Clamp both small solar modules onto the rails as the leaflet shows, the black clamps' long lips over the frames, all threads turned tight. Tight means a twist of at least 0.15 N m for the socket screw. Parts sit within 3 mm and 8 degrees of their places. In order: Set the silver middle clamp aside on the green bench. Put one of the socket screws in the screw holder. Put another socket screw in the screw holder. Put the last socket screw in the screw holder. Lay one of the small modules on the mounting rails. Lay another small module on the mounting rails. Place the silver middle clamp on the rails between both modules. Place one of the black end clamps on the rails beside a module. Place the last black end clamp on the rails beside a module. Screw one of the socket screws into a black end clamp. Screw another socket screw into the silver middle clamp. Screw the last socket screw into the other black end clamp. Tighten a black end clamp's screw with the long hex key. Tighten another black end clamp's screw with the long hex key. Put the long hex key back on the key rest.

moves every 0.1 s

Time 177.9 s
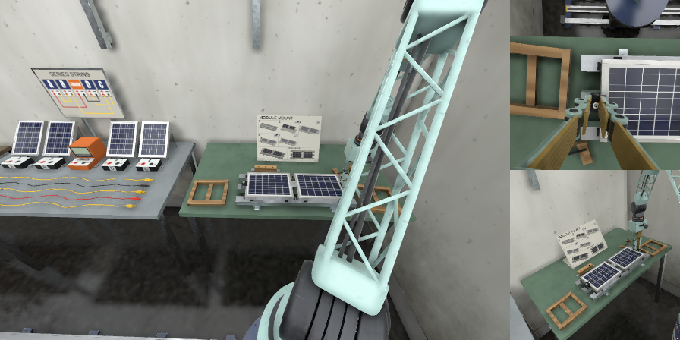C540 R625671427498600500401499515017e594488370

R503500517500497499500
R495500511501490498500
R489500502501486498500
R491499492
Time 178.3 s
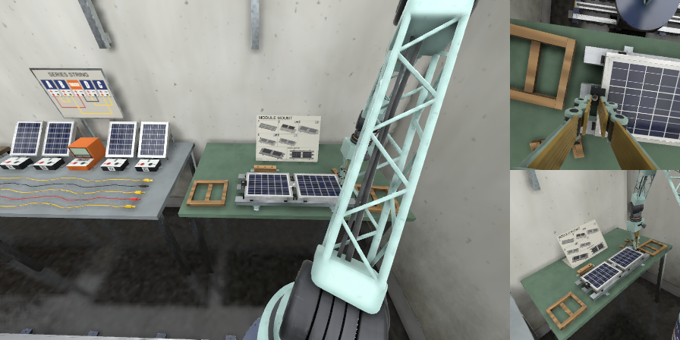C540 R623671431500600500400500501017e592489372

R495500484501497500500
R496500479
R499500482499498501500
R507500491499490501500
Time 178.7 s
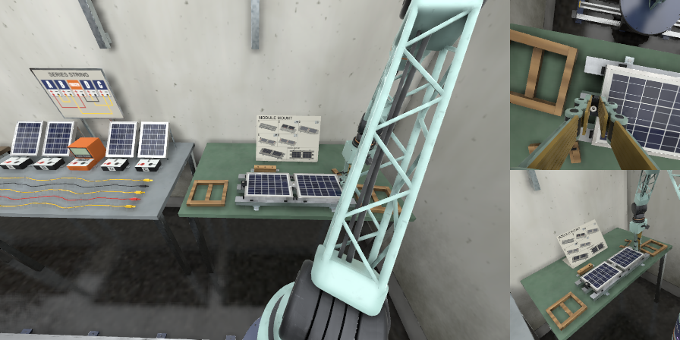C540 R624671424501600501400501497016e592486369

R511499500499486501503
R508499509
R502500513499495500500
R498500511500489499500
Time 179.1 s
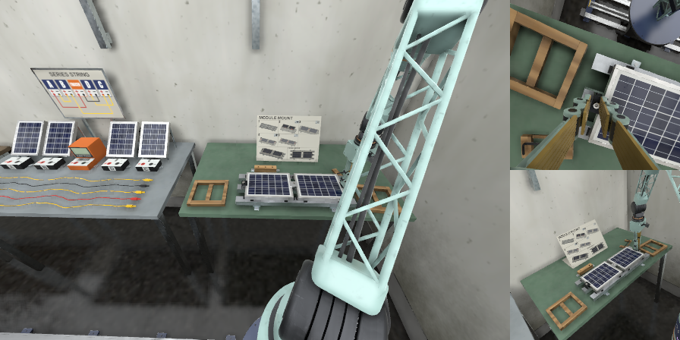C540 R625671427499600499402499482020e594488370

R495501503501486499500
R497502500501492499500
R499503500
R500503500500500500500
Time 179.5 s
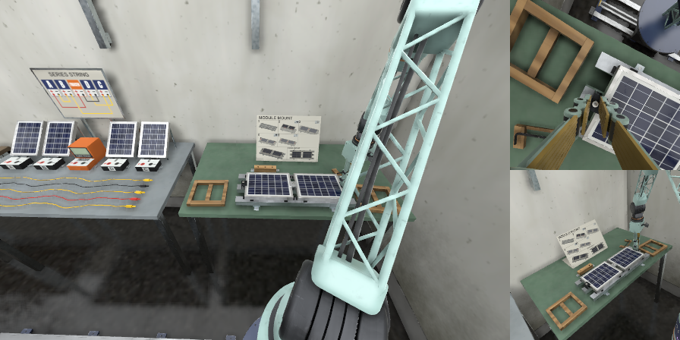C540 R624671428500600500404500471019e593488371

R500502500
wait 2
R499500500500500500496
R499498500
R496498499500500500495
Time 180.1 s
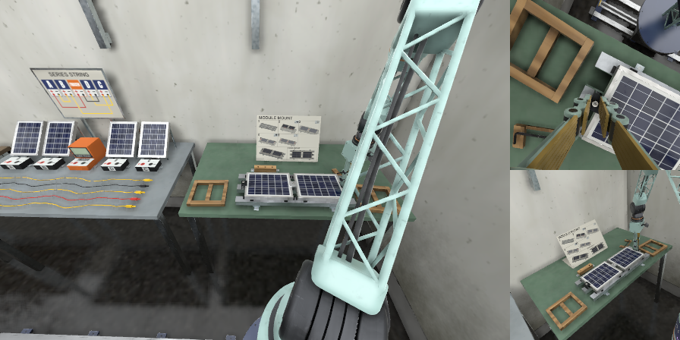C540 R624671428500600500404500471015e592488371

R494500496
R496501491
R500501486
R506501489
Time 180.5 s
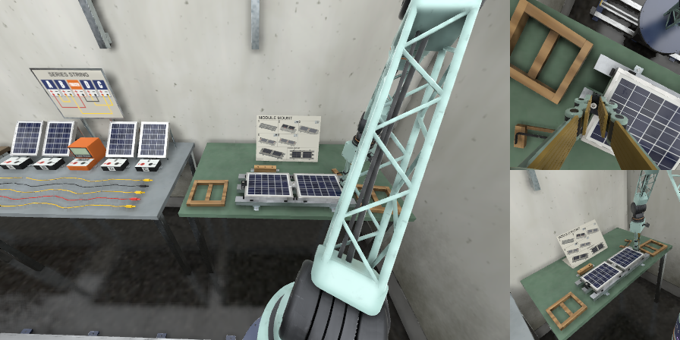C540 R624670425501600501404501471016e592486369

R510502497
R507501508
R502500515
R499501520501501499500
